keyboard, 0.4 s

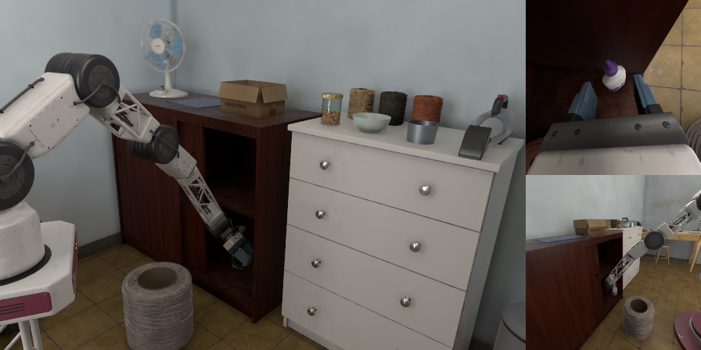R -46 936 1598, 71 62 -34, -43 -1 -90, 58. Camera 1212, 1 32 95, 100 -3 0

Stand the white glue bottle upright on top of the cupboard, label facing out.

> d10 f6 w2 k1 e2 l2
